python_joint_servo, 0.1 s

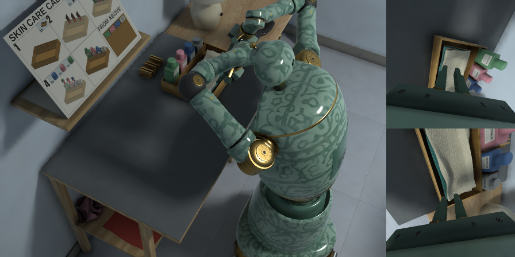R joints 139 73 -94 140 -122 109 -58, 459 -275 132, 37 1 -93, 93 -1 37, 17. L joints 139 -6 -92 107 121 -106 57, 451 -99 132, 50 -1 -87, 87 0 50, 17. Torso joints 123. Base. Camera -58 1092 1481, 28 -54 -79, -89 -47 1
right.servo_j([2.427, 1.270, -1.638, 2.443, -2.123, 1.901, -1.004])
right.gripper.move(0.017)
left.servo_j([2.434, -0.107, -1.613, 1.868, 2.120, -1.853, 0.990])
left.gripper.move(0.017)
torso.move(0.123)
base.move(0.000, 0.000, 0.000)

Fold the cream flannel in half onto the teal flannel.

right.servo_j([2.442, 1.262, -1.627, 2.431, -2.110, 1.920, -1.016])
left.servo_j([2.450, -0.105, -1.602, 1.860, 2.141, -1.859, 0.983])
